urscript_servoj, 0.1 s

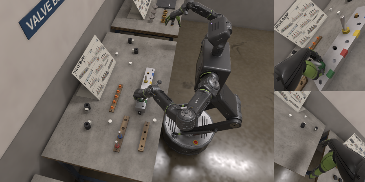R joints 107 105 -77 118 -89 82 -167, 334 -471 219, -1 0 -100, 100 0 -1, 96, tips 15 -12 123, 23 106 124, 6 106 125, -10 40 66, -21 39 60. L joints 118 68 -128 122 68 -44 39, 451 254 67, 1 2 -100, -92 40 0, 21, tips 16 -28 124, 24 -64 125, 6 -63 125, -10 -41 57, -22 -41 51. Torso joints 351. Base. Camera 281 1034 1212, 15 -59 -80, -97 -24 -1
servoj([1.8679, 1.8358, -1.3453, 2.0537, -1.5457, 1.4387, -2.9176]) # right
rq_move(0) # right
set_thumb([0.015, -0.012, 0.123]) # right
set_index([0.023, 0.106, 0.124]) # right
set_middle([0.006, 0.106, 0.125]) # right
set_ring([-0.010, 0.040, 0.066]) # right
set_little([-0.021, 0.039, 0.060]) # right
servoj([2.0589, 1.1918, -2.2417, 2.1271, 1.1816, -0.7601, 0.6874]) # left
rq_move(200) # left
set_thumb([0.016, -0.028, 0.124]) # left
set_index([0.024, -0.064, 0.125]) # left
set_middle([0.006, -0.063, 0.125]) # left
set_ring([-0.010, -0.041, 0.057]) # left
set_little([-0.022, -0.041, 0.051]) # left
set_torso([0.351])
set_base([0.000, 0.000, 0.0000])

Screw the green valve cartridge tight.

servoj([1.8672, 1.8354, -1.3459, 2.0547, -1.5469, 1.4379, -2.9167]) # right
set_middle([0.005, 0.106, 0.125]) # right
servoj([2.0269, 1.2052, -2.2100, 2.0198, 1.5410, -0.6782, 0.1086]) # left
rq_move(239) # left
set_thumb([0.016, -0.044, 0.119]) # left
set_index([0.023, -0.056, 0.123]) # left
set_middle([0.006, -0.057, 0.123]) # left
set_ring([-0.010, -0.042, 0.057]) # left
set_little([-0.021, -0.041, 0.051]) # left
set_base([0.000, 0.000, 0.0007])
